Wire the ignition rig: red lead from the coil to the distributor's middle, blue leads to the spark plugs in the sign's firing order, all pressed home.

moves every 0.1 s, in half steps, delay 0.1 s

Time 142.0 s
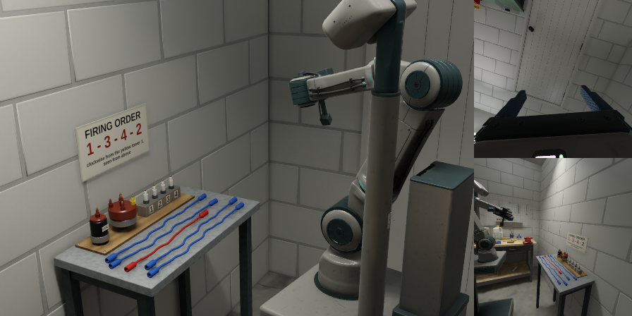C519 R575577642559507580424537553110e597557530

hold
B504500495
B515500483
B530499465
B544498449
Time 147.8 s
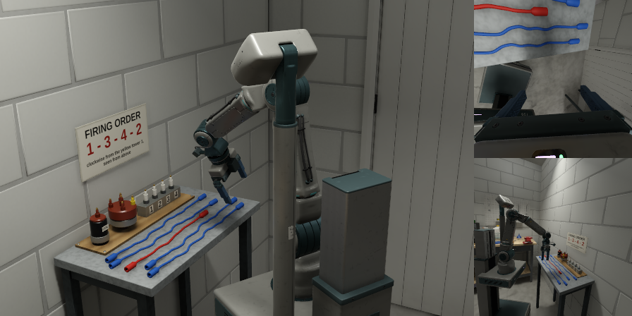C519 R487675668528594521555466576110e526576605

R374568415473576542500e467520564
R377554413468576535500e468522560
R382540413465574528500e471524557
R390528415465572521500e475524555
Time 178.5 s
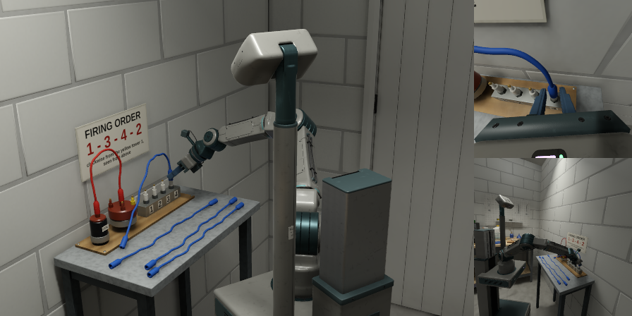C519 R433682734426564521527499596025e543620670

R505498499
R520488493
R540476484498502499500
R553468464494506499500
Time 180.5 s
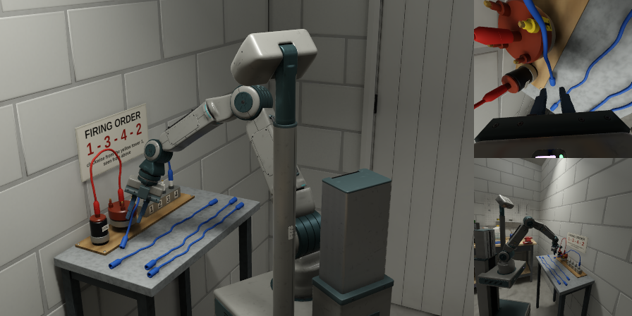C519 R412685646461591485592540502025e507589629

hold
hold
R500500500
hold
hold
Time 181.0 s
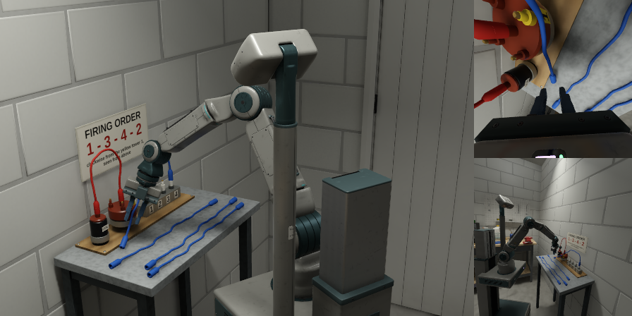C519 R412685646461591484592540501025e506589629

R492522493500498500500
R482546487499496502500
R476562486499494502500
R476564486
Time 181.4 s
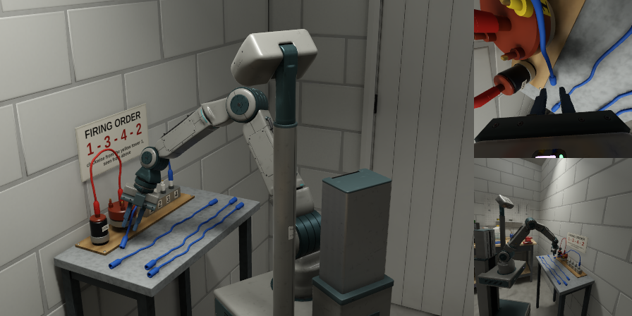C519 R409694644461590482592540503025e502593633

R480554495500498500500
R483538502
R492520507
hold
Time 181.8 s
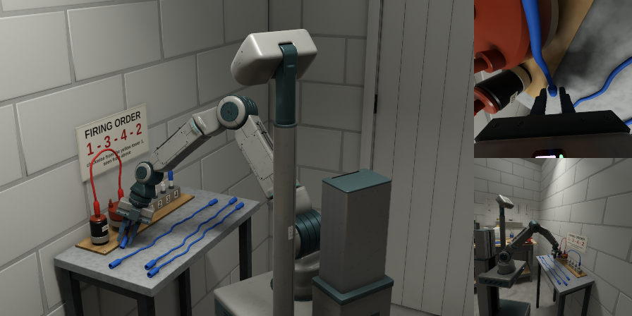C519 R405703644461590482592540504025e496599636

hold
hold
R500500500500500500475
hold
hold
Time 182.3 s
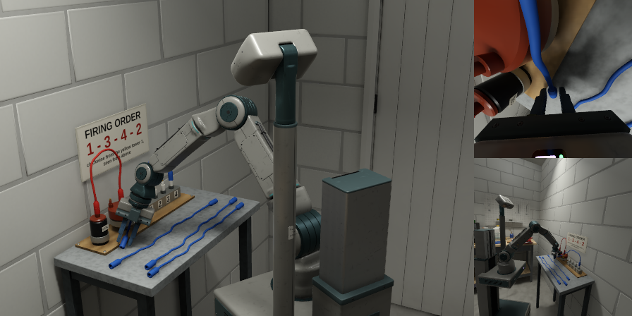C519 R405703644461590482591540504016e496599636

hold
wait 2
R500486500
R501464503505498499500
R498440508517494498500
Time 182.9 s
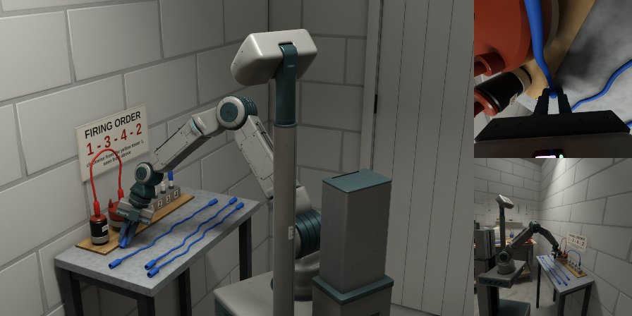C519 R405701644461590482592540504016e497597634

R493420517530490496500
R489410526542488495500
R484408535552486493500
R481416540557484494500
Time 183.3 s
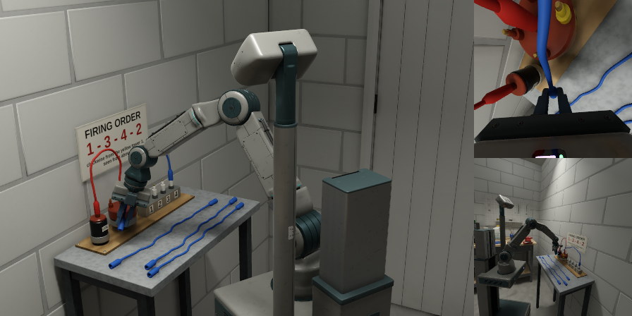C519 R403683648465594503592534521016e498589619

R479426544560482493500
R476440546560482493500
R473452547560484493500
R469472554550486494500
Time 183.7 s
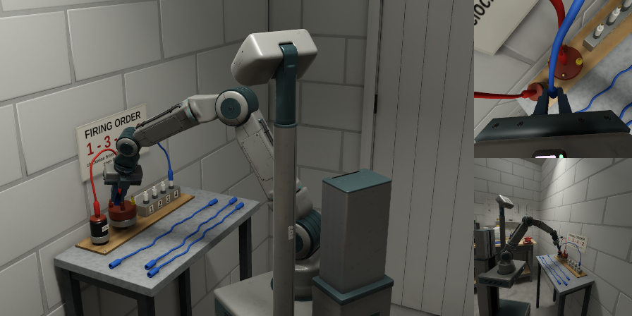C519 R399668657468587538589514543016e495587608

R463494564534490497500
R466508563520494498500e463526520
R474512545510496499500
R485508526
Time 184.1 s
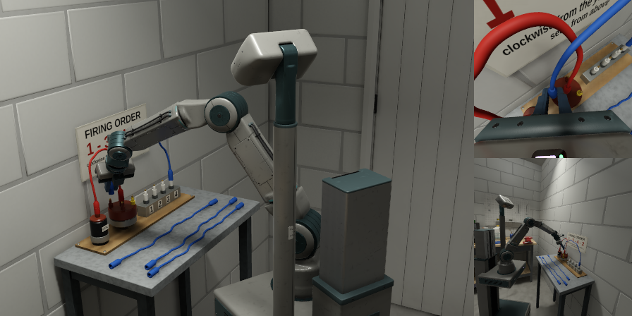C519 R392666670468577555586500550016e488592611

hold
hold
hold
hold
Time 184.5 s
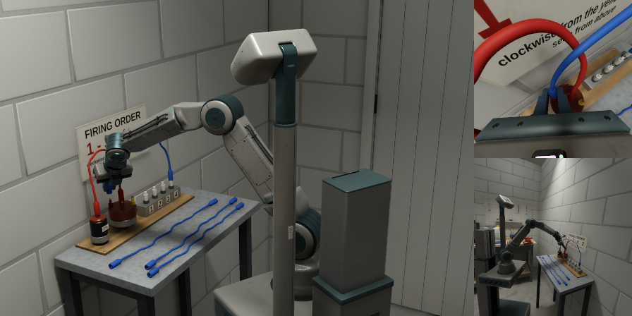C519 R391667672467577555586500551016e487593611

hold
R501508498506500501500
R503514495512500503500
R503518495
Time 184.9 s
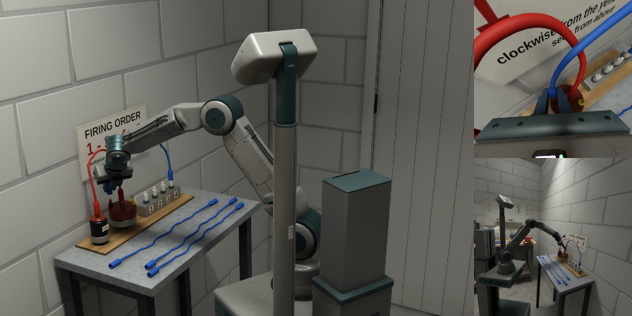C519 R391669672467574558586499551016e486592609

R501516498
R501516503
R500516500
R501516498
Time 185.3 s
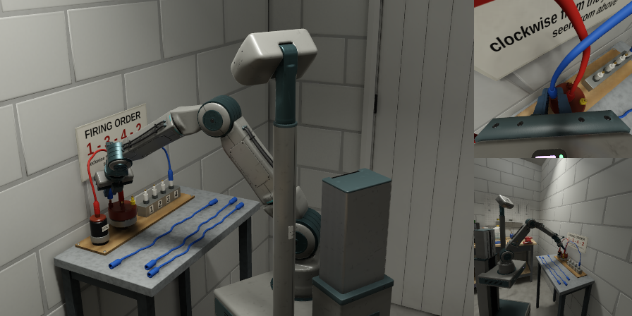C519 R391672671466573559586498551016e485593609

R500518500
R500520500
R503522499
R503526499
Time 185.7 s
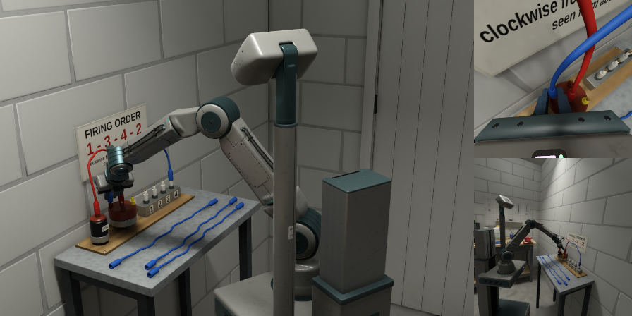C519 R391675671466573560586499551016e484594608

R503532499
R503538499
R503540499
R503540499
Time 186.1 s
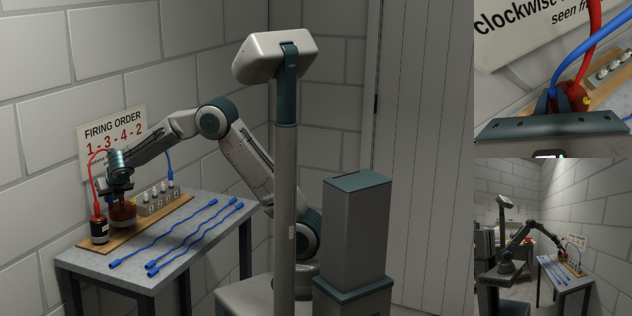C519 R391676671465571561586499551016e483594607

R503538499496502495500
R503526499
R503514499
R503504499
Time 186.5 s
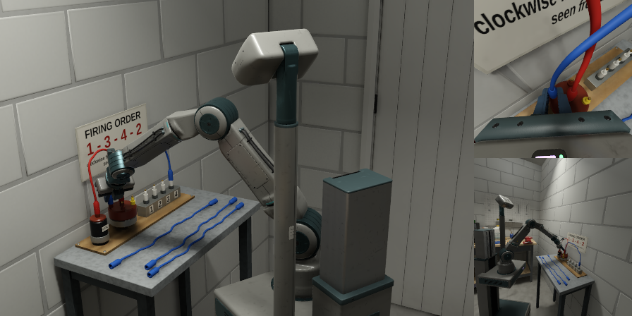C519 R391676671465572561586499550016e483594607

R503496499
R503494499
hold
hold
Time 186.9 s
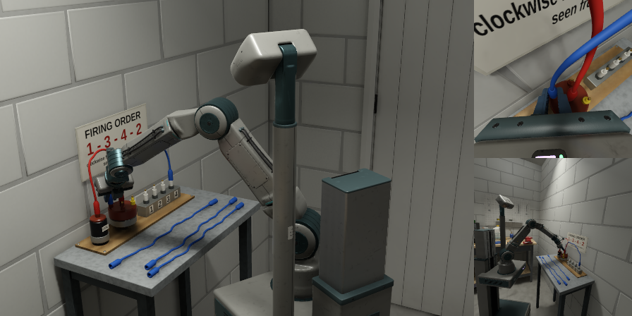C519 R391676671466573560586499550016e483594608

R501498498500500500500
hold
hold
hold
R500500500
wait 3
R500500500500500500510
R500500500500500500506
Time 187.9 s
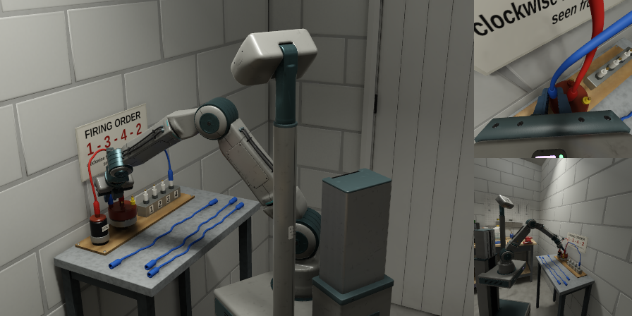C519 R391676671466573560586499550022e483594608

R504496498
R512486484
R525476466499498497500
R542470452500494493500
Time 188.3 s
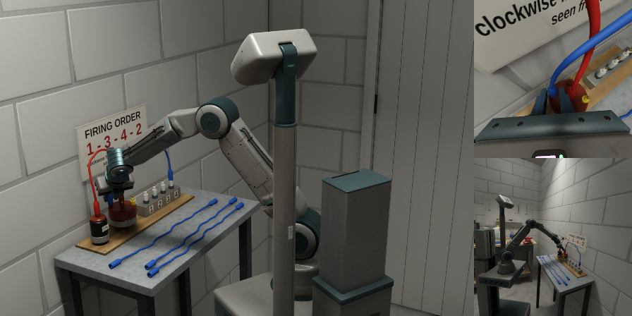C519 R392674669466573560586498551022e486592606

R556472456501486487500
R562490490499474474500
R564512526497464461500
R563524546498460455500
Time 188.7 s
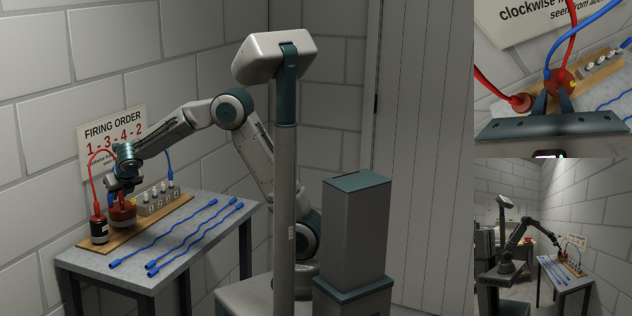C519 R404670663469578555577486563022e497586607

R561522547498458455500
R561520547497456457500
R561522550499456458500
R561520550500458456500
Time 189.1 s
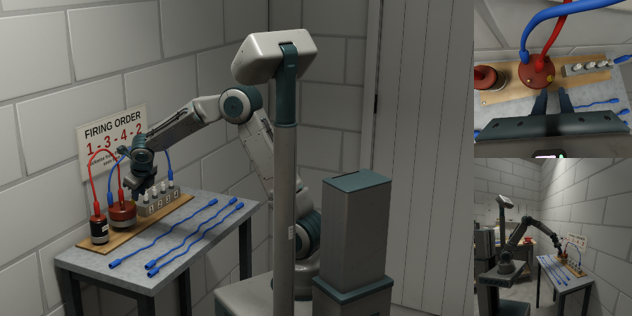C519 R418675674481587546546466582022e501586616

R561520550498458455500
R561520550497458457500
R563520551499458458500
R563518551500456456500
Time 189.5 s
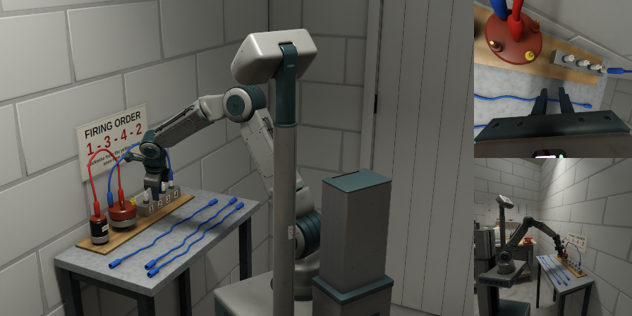C519 R431680684497591541505459591022e502588623

R563518551500456456500
R562518552500458456500
R562518552500458456500
R560518551499458458500
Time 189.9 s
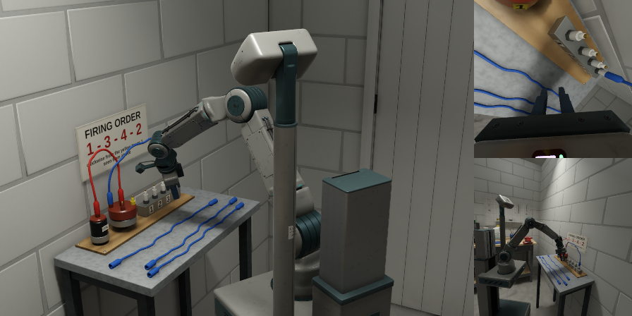C519 R445684695514589543463465586022e502591629

R560516551499458458500
R562514552502458457500
R556514551501460459500
R550512545500466465500
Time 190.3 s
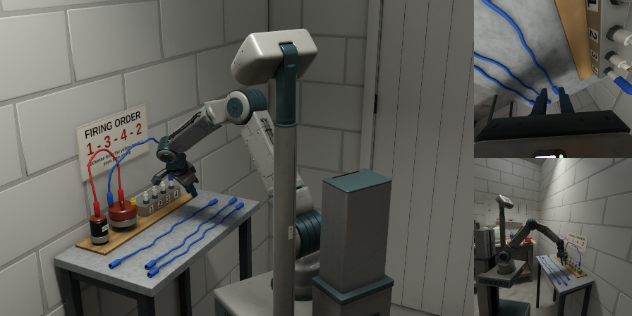C519 R459688706527583549429483569022e503594634

R541510538500472472500
R528506523500480479500
R517504515501488487500
R509502508
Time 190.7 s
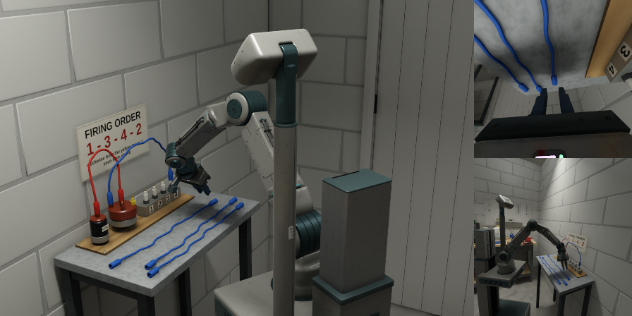C519 R467690713534577554416499554022e503595636

R503502502501498498500
R500500500
hold
hold
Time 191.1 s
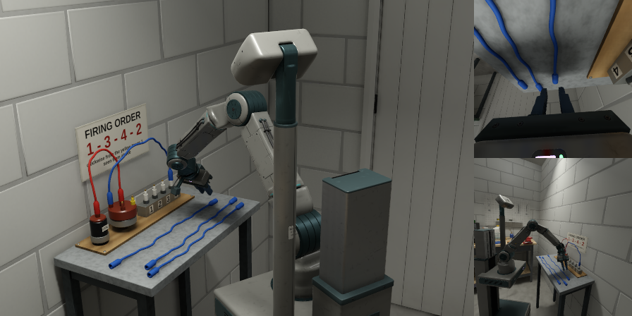C519 R467690714534576555415500553022e503595636

R501502503500500500505
R506518517500502500500
R513534533
R517548542499502502500
R519550543500502500500
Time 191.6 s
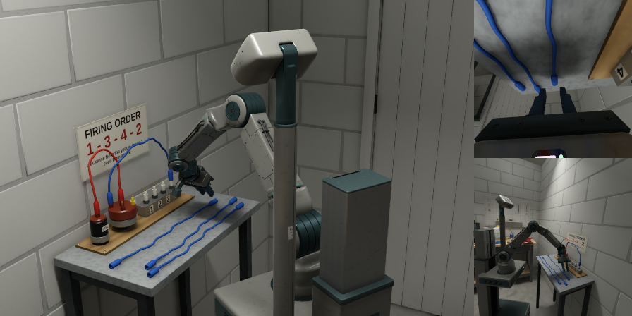C519 R469695719535577554416500554027e501599641

R513546533
R508536518500500500500
R505518507
R503506502
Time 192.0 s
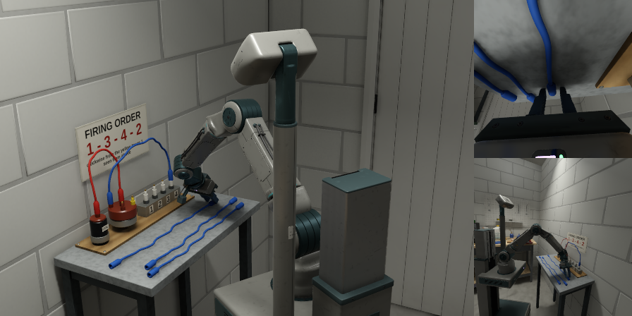C519 R472704725535577554416500554027e499604646

hold
hold
R500500500500500500473
hold
hold
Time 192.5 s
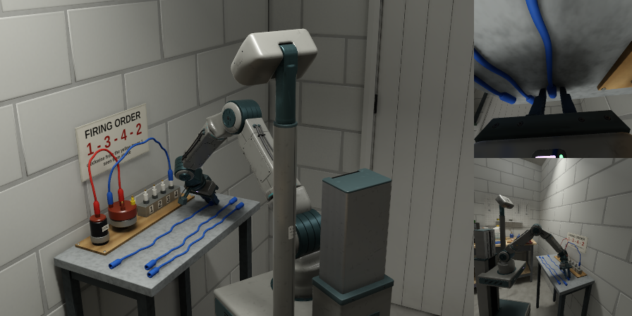C519 R472704725535577554416500554016e499604646

hold
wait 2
R500496500499500502500
R498478499498504508500
R496458495495510513500
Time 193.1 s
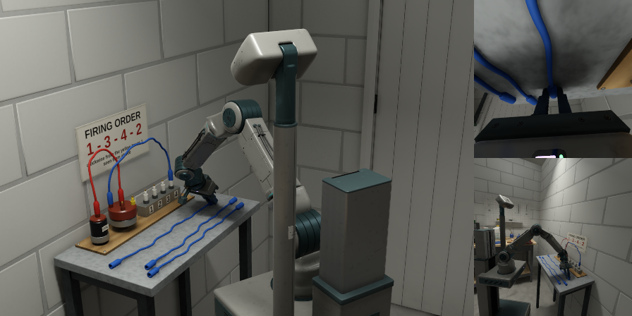C519 R472702725534578553417498555016e501603645

R488446493489516523500
R477442489485522533500
R467450485483526541500
R458460480480528546500e544486507
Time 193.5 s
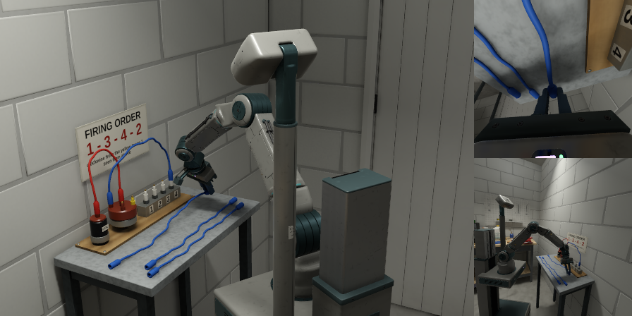C519 R467691722521589541428486568016e509597644

R454464480479530548500e543490509
R455464481479532548500
R454464480482530547500
R453464482482530547500
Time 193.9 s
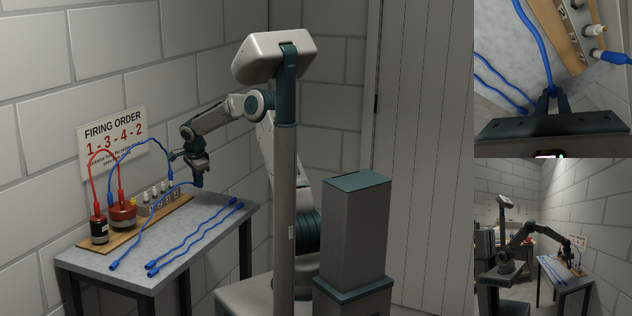C519 R458683718495596526453475584016e517595644

R453464482479530548500
R451468481479530548500
R448474482479530548500
R448476482481530549500
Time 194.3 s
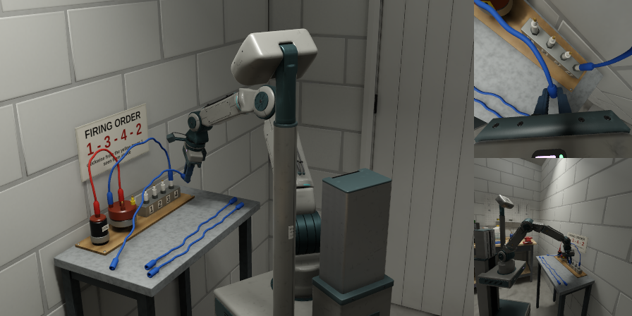C519 R447676714465592517483476595016e524594645

R449478484482532547500
R449476484480530546500
R445478484480530546500
R443482487481528545500
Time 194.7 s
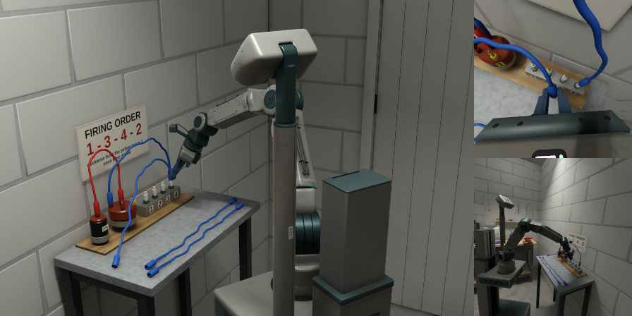C519 R435671711438577517512488599016e531594646

R435494497486522536500
R430508508491514523500
R440514511495508513500
R461510507
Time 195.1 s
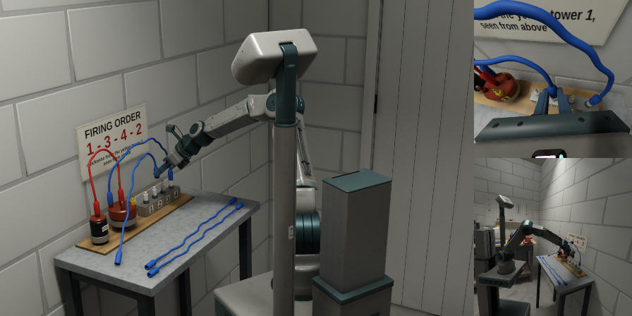C519 R421671712427565519525500597016e529600653

R484504504
R495500501499500502500
hold
hold
